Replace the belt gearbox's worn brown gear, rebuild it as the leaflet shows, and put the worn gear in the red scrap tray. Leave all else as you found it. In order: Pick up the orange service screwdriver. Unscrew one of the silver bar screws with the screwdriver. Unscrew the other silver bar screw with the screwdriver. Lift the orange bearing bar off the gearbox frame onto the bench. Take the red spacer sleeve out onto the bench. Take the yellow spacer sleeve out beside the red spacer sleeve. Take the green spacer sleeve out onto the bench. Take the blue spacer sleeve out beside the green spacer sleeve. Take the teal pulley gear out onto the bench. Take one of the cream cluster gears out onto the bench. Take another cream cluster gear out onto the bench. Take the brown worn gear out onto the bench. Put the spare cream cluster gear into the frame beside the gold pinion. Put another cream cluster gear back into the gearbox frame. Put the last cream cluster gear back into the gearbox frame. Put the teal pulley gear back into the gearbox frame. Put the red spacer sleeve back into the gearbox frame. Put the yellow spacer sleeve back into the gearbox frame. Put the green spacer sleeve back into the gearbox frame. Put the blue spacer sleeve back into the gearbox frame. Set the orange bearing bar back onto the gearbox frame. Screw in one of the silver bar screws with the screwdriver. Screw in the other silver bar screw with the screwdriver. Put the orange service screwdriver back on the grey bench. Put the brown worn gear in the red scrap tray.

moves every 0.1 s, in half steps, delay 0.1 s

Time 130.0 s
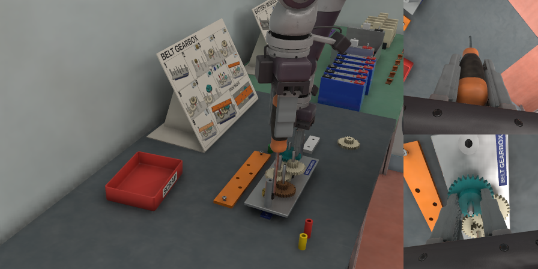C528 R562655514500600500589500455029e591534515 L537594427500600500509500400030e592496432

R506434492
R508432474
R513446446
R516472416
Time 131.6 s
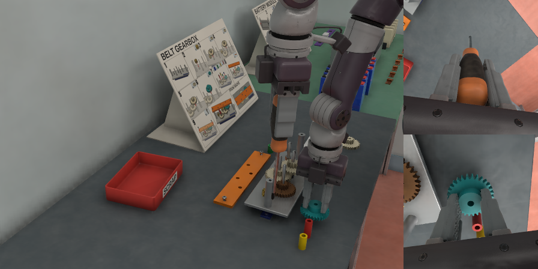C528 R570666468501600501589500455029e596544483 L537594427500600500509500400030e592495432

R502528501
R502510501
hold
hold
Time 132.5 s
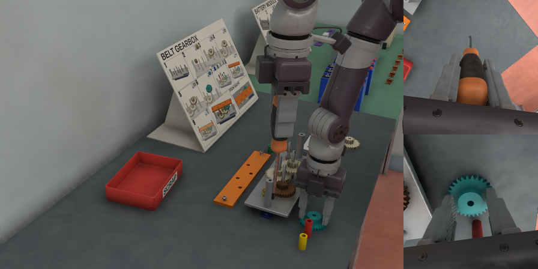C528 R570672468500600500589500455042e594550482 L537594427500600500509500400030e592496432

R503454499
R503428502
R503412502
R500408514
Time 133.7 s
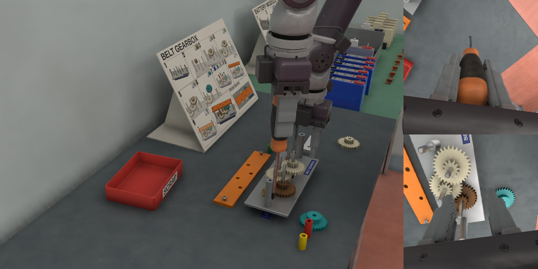C528 R564644496500600499589499455042e597526504 L537594427500600500509500400030e592496432

R498500528
hold
hold
R502518501502492501497
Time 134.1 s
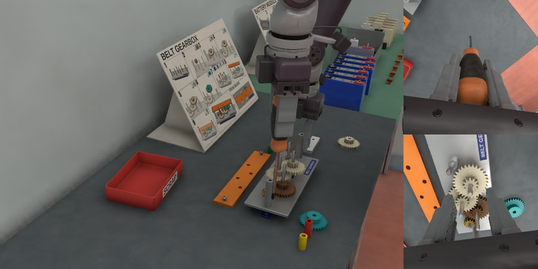C528 R563644503500600499589499455042e596526509 L537594427500600500509500400030e592496432

R501538503502482501500
R503548502500480500500
R503548502500482500500
R503538502499488502500
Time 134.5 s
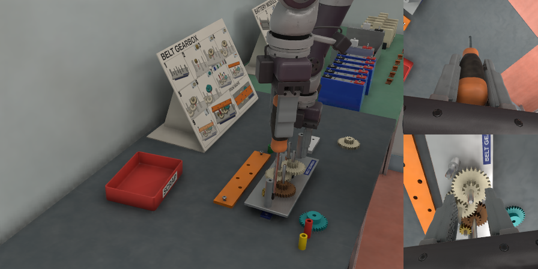C528 R563651503500600500594500465039e593531508 L537594427500600500509500400030e592496432

R503528499
R503514499
R502502501502500501500
hold
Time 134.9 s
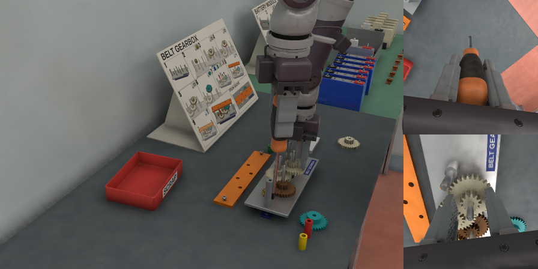C528 R563658503500600500595500470039e591537508 L537594427500600500509500400030e592496432

hold
R504498501500500500461
hold
hold
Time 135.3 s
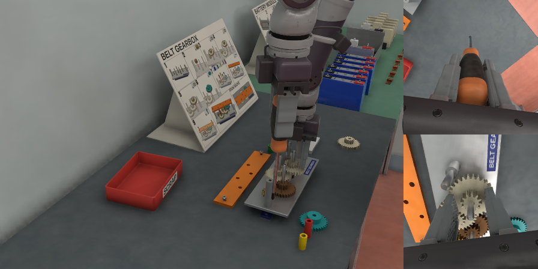C528 R563658503500600500595500470026e591537508 L537594427500600500509500400030e592496432

R502498501
R502494501
R502468501
R504438501
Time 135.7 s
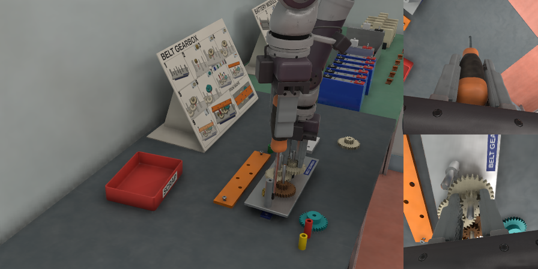C528 R563657503500600500595500470026e591537508 L537594427500600500509500400030e592496432

R514422500500502500500
R530422499500506500500
R565452496499512497500
R589486493498516499500
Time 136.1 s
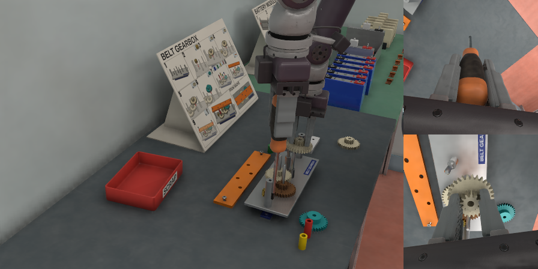C528 R567641503499600500594501466026e599524509 L536594427501600500509500400030e592496432

R594520494499516497500
R581546495499514497500
R550570498498510499500
R524588500
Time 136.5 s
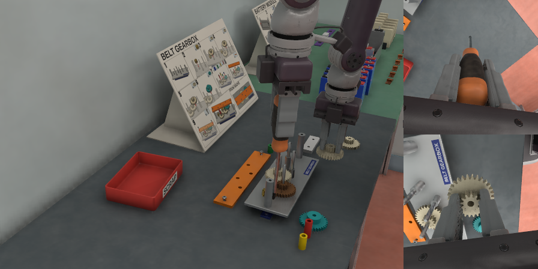C528 R585648502500600500590500456026e603522506 L537594427500600500509500400030e592496432

R510594500
R504588501e450582485 Le500502500
R502566501e456562490
R502540501
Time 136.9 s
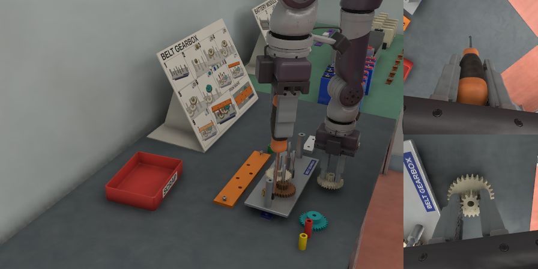C528 R587668502501600500589499455026e593539503 L537594427500600500509500400030e592496432

R503518502
hold
hold
R502500501
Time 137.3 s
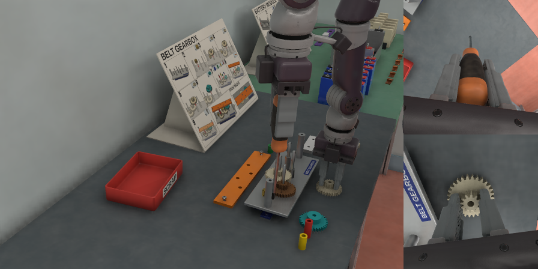C528 R587672502500600500589500455026e591544503 L537594427500600500509500400030e592496432

R502500501500500500516
hold
hold
hold
R502494501
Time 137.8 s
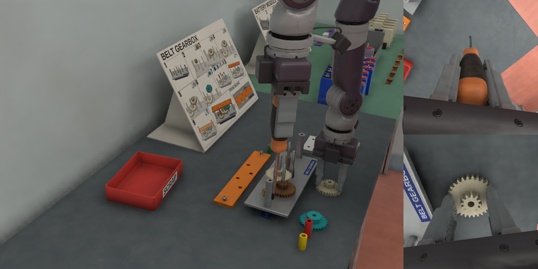C528 R587672502500600500589500455042e591545503 L537594427500600500509500400030e592496432

R502470501
R503444499
R503424499e516428501 Le500502500
R500412500
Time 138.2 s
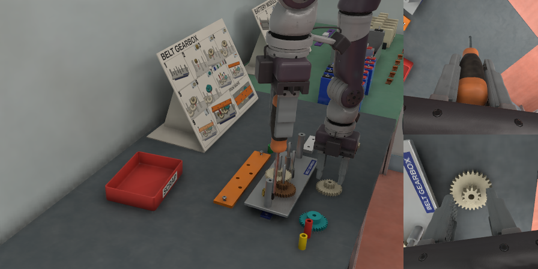C528 R587665502500600500589500455042e593538503 L537594427500600500509500400030e592496432

R486414500
R465424498
R438448495
R418474493
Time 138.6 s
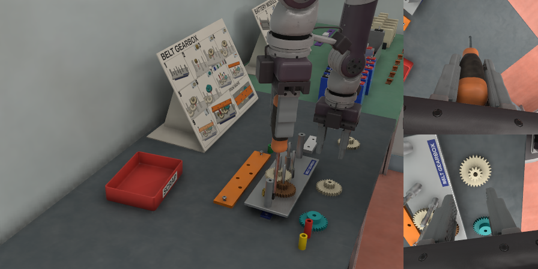C528 R583647501500600500589500455042e598522505 L537594427500600500509500400030e592496432

R409490492
R407498490502500501500
R419500491
R437498493
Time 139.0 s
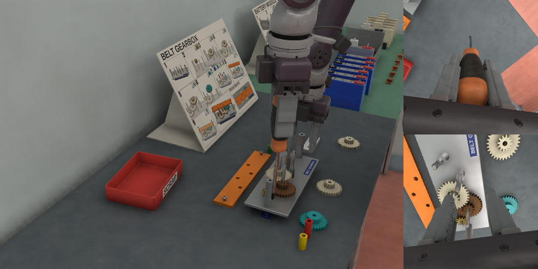C528 R563644499501600500589499455042e594525505 L537594427500600500509500400030e592496432

R466498496
hold
R502498501
hold
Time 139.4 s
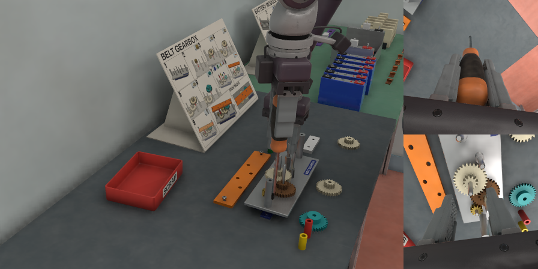C528 R554644498500600500589500455042e591528505 L537594427500600500509500400030e593496432

R502502501500502500497
R502522501500512500500
R502542501499524502500
R502554501499530502500
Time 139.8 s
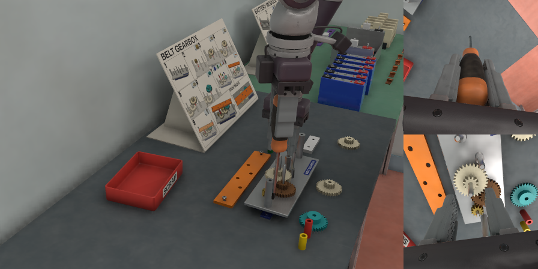C528 R554647498500600500587500451039e590530505 L537594427500600500509500400030e593496432

R504556501500528500500
R504546501499518502500
R504534501499506502500
R503516502
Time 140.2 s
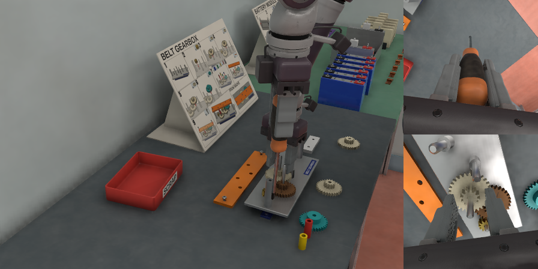C528 R554658498500600500577500436039e586539504 L537594427500600500509500400030e593496432

R502502501
hold
hold
R503498499500500500461
hold
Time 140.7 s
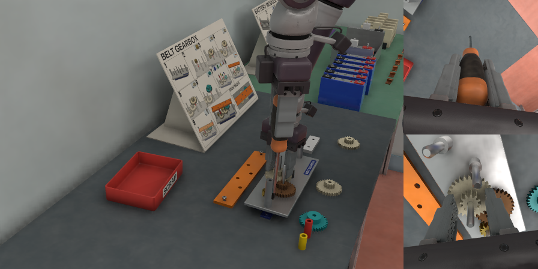C528 R554661498500600500576500436039e585541504 L537594427500600500509500400030e593496432

hold
hold
R502480501
R503446502
